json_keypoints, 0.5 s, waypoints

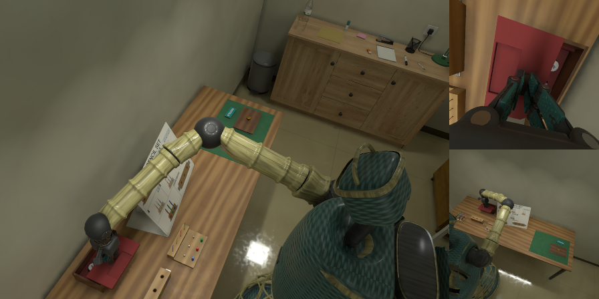R 780 181 107, -1 -1 -100, 100 -3 -1, 11. Base. Camera 351 550 1315, 14 -65 -74, -93 -34 13
{"arm": {"points": [781.7, 182.0, 226.7, 764.4, 181.6, 106.9, 795.8, 180.8, 106.5]}, "base": [0.0, 0.0, 0.000]}

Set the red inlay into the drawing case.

{"arm": {"points": [781.5, 181.4, 223.4, 770.7, 180.9, 103.5, 790.7, 180.4, 103.4]}, "base": [0.1, 0.1, 0.000]}
